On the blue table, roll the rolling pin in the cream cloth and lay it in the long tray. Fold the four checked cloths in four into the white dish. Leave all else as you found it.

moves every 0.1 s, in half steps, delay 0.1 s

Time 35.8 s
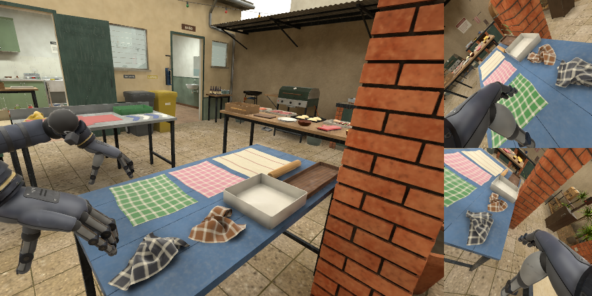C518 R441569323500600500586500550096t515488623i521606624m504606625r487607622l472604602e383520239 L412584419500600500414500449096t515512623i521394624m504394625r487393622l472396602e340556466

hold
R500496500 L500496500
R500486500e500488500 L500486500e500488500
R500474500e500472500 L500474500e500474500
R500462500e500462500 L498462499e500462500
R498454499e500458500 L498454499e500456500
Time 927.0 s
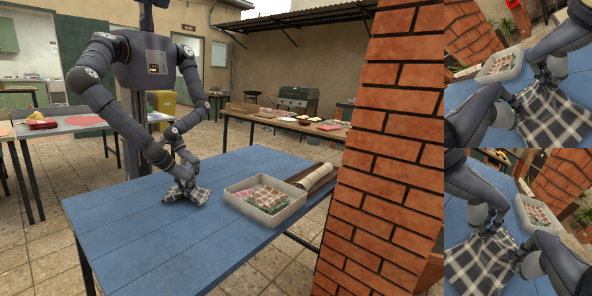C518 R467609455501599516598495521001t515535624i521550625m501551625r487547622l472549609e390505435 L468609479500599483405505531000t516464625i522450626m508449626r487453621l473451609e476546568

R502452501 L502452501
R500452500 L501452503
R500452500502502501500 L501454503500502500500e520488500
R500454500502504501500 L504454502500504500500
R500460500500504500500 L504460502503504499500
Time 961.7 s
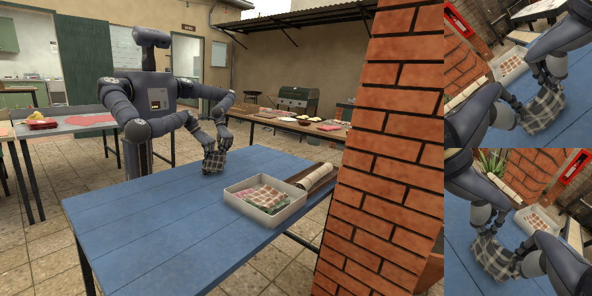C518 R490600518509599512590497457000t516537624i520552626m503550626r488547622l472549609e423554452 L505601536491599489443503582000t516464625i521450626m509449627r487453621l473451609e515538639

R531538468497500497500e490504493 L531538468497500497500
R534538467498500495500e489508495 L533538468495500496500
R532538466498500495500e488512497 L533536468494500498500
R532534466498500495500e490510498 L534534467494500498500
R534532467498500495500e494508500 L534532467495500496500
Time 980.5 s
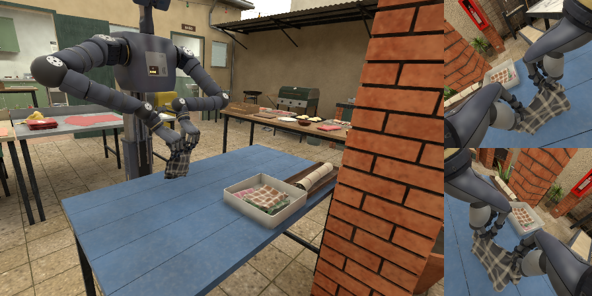C518 R447584478505599515599498484000t518546622i523558627m505553625r488547622l472549610e362501433 L456585499492599488423502564000t516464625i521450626m509449627r487453621l473451609e497540580

R434504481499492502500 L423504487500490500500
R438506482501492503500 L429504487502492501500
R446506484502490501500 L439504489501492503500
R455506488500490500500 L451508492501490503500
R469508491499490502500 L466510494502490501500
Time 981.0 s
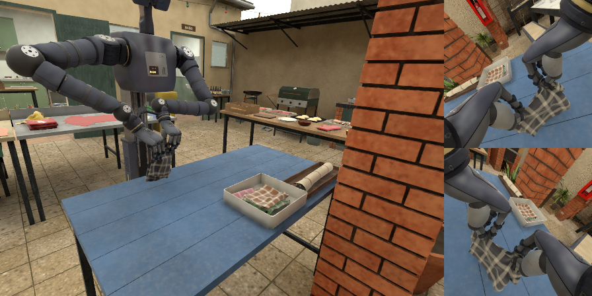C518 R432586474503599515600498491000t518546622i523558627m505553625r488547622l472549610e347494435 L439586496492599487418501557000t516464625i521450626m509449627r487453621l473451609e481547569

R482514492501492503500 L478512495500492500500
R497532492500494500500 L494530498e490504498
R511550494 L510550496499498497500e500504506
R524556495500500496500 L526556496497500497500e505504513
R533552490500500494500 L534554493497500497500e511502515
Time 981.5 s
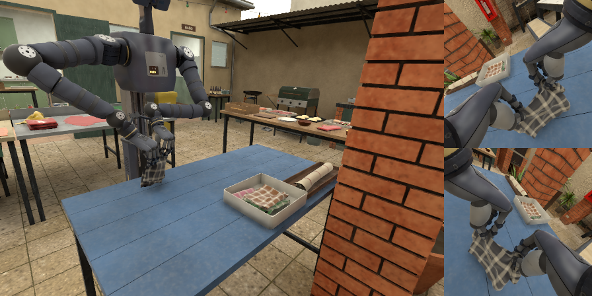C518 R430594472502599515600498497000t518546622i523558627m505553625r488547622l472549610e349499435 L436594494494599487415502553000t516464625i521450626m509449627r487453621l473451609e478548569

R540548489500500496500 L541550491498500495500e512498514
R544546488500500496500 L543548490498500495500e512498512
R545544486500500494500 L548546490497500497500e515498511
R545542486499500493500 L550544489496500494500e514496508
R547538485499500493500 L551540487496502494500
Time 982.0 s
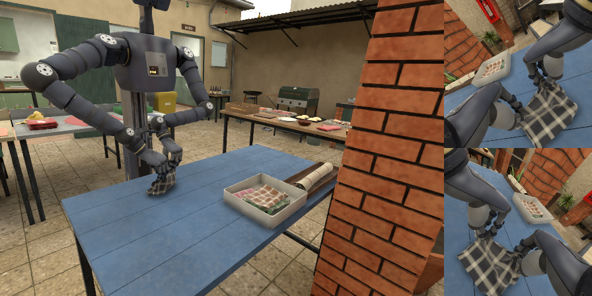C518 R441608468507599515600493497000t518546622i523558627m505553625r488547622l472549610e359511437 L447607491498599484415507552000t516464625i521450626m509449627r487453621l473451609e481548572

R549536486499502493500 L551538487496502494500
R552532485499502493500 L556534487
R550528484500500496500 L556530487497500497500
R545520486500500496500 L549522488497500497500
R537514490500500496500 L539516490497500497500e510492496
